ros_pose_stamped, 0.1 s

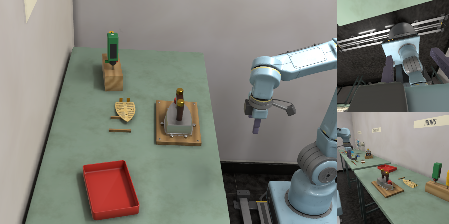R 318 81 228, 0 0 -100, 0 -100 0, 72. Base. Camera 666 1386 1165, -5 -83 -56, -100 2 6
pose: {position: {x: 0.3181, y: 0.0809, z: 0.2285}, orientation: {x: -1.000, y: 0.000, z: 0.000, w: 0.000}}
gripper: {position: 0.0720}
base: {forward: 0.0000, left: 0.0000, turn_left: 0.000}

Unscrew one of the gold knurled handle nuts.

gripper: {position: 0.0330}
